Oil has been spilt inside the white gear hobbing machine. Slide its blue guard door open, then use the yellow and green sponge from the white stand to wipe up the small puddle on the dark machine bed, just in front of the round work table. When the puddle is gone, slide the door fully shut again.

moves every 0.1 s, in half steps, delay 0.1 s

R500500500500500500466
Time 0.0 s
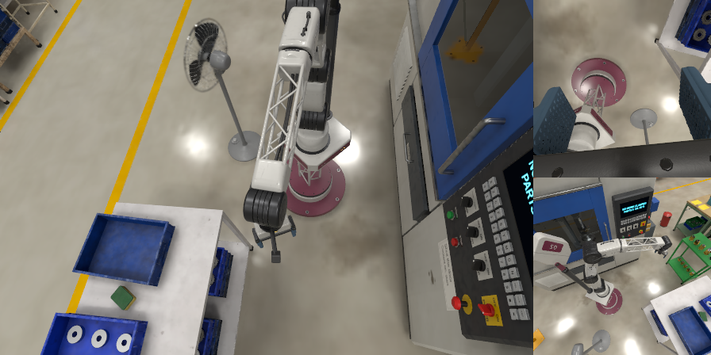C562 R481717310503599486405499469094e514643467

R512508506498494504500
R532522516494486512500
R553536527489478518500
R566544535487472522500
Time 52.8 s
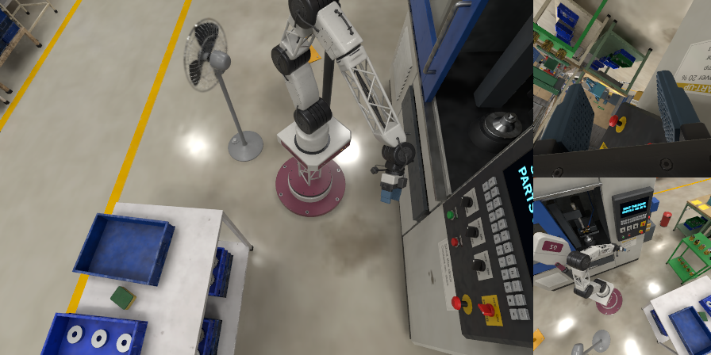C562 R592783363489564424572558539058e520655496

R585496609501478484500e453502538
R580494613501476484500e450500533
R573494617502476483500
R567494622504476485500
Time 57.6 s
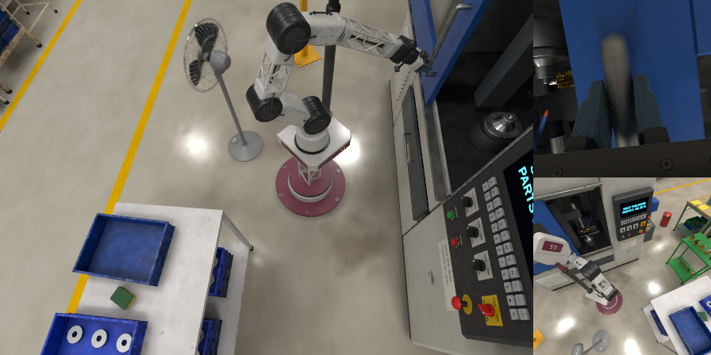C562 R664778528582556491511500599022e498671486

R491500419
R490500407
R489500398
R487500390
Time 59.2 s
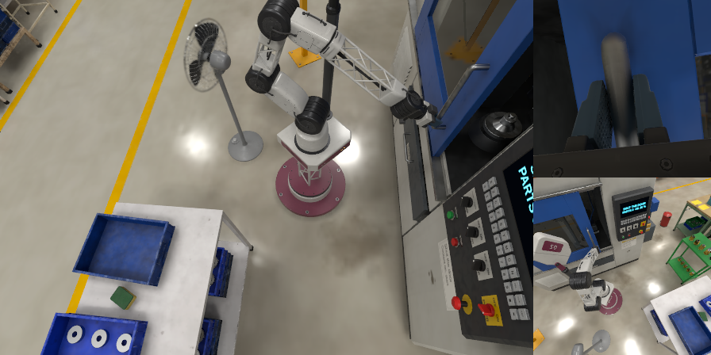C562 R655778444582556492510500600022e492673510

R488502381
R488502381
R489502386
R489502393e554498479
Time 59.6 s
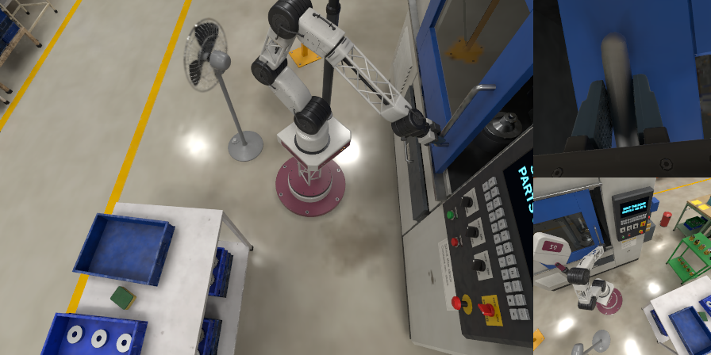C562 R652778421583556492510500600022e503673508

R491502402e548502477
R491502412
R494502422
R494502432
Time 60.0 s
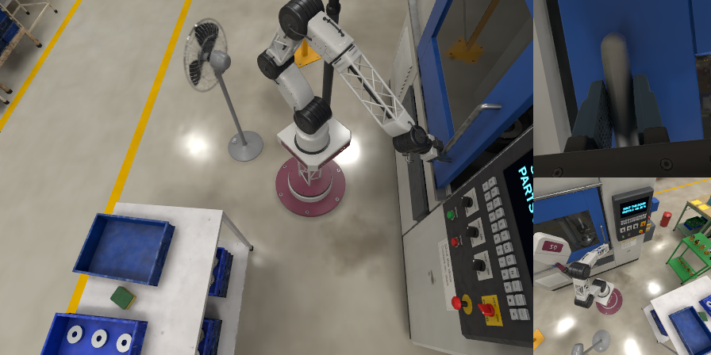C562 R650778403583556492510500600022e512673503

R495502444
R497502452
R498502464
R498502471
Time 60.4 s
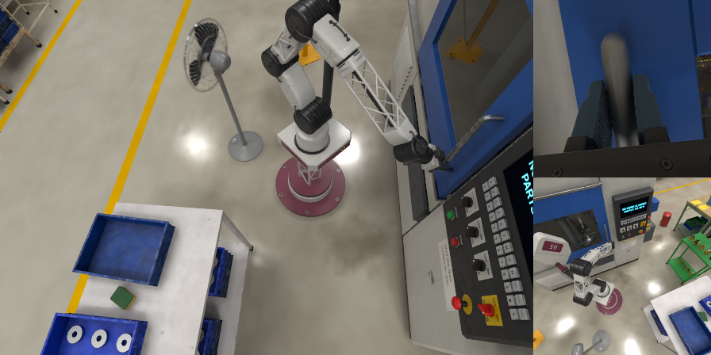C562 R649778394583556492510500599022e517672499

R501502484
hold
hold
R500502493500502500540
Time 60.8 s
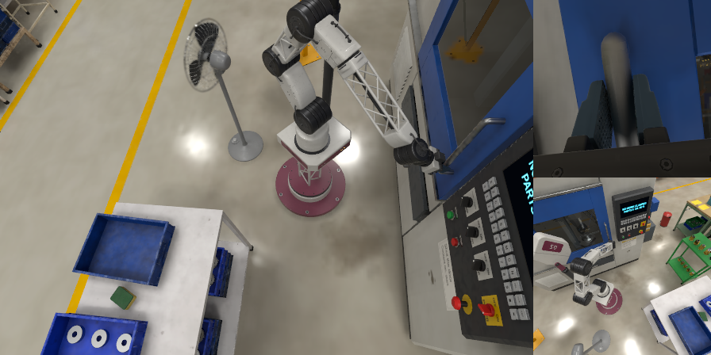C562 R648778393583556491510500599022e517672499

R500502493500502500540
R498502494500502500540
R496500495500502500540e498506504
R487496500500502500540e491504512
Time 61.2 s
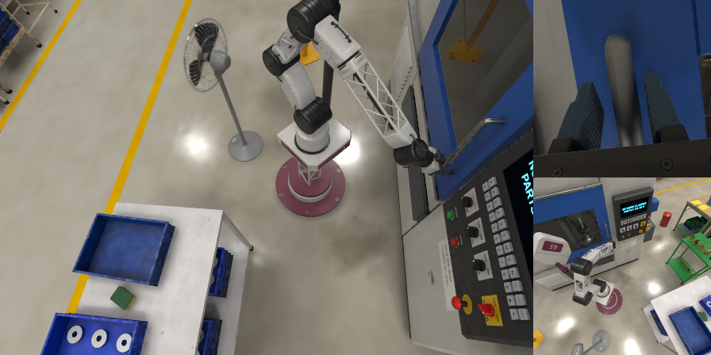C562 R648778392583556491511500599053e517672499

R477494502500502500540e486500518
R464492505e481498524
R452488506e477498532
R439486509e471496542
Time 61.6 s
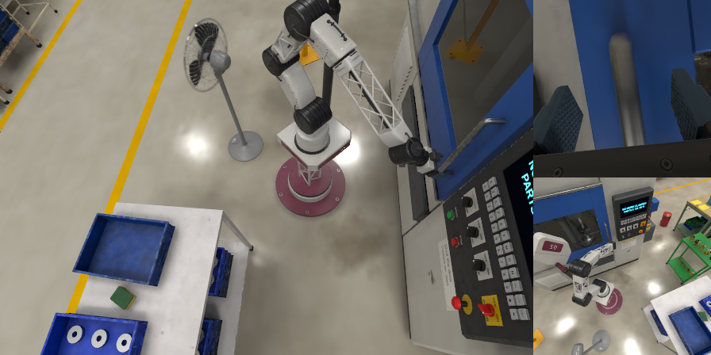C562 R641777393582556490512500599094e513672504

R427480510e469496551
R422480509e471498554
R422480509e475500556
R430484507e482500549
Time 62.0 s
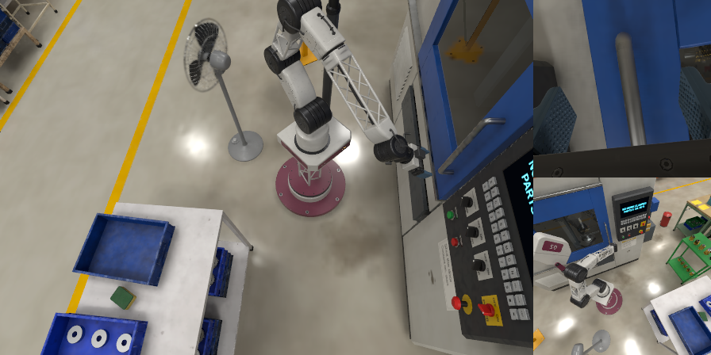C562 R627773394583555490512500599093e508672512

R445486507e487500540
R470492503e494500522
Re498500507
R500500500
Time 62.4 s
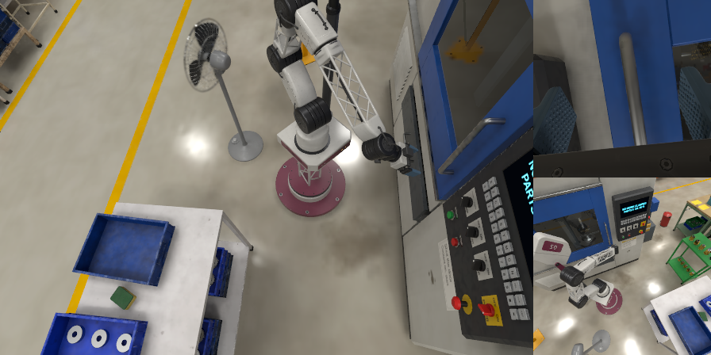C562 R618770396583556490512500599093e505672521

hold
hold
hold
hold
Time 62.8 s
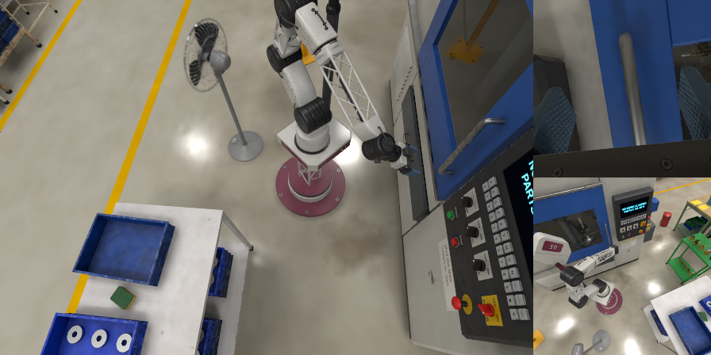C562 R618771396582556490512500599093e505672521

hold
hold
hold
hold
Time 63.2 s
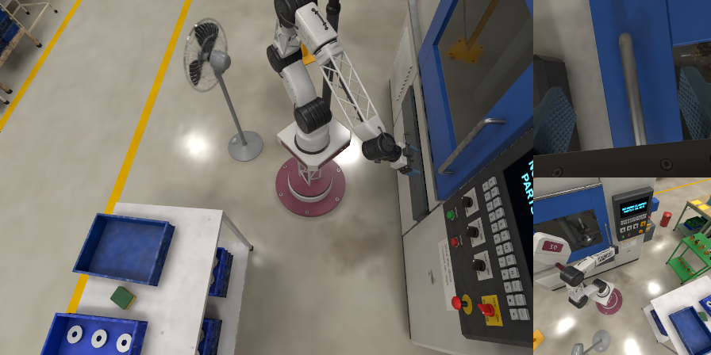C562 R618771396582556490512500599093e505672521

hold
hold
hold
hold
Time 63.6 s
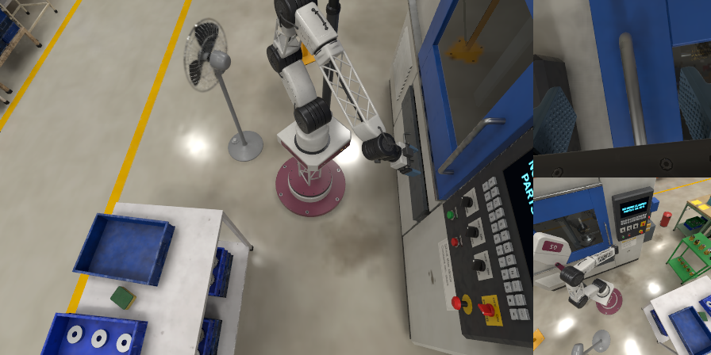C562 R618771396582556490512500599093e505672521

hold
hold
hold
hold
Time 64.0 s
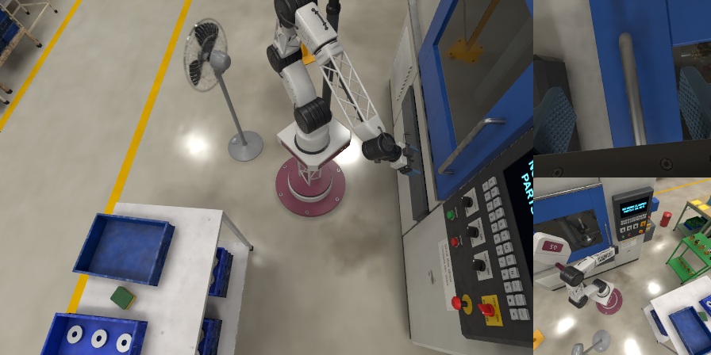C562 R618771396582556490512500599093e505672521

done
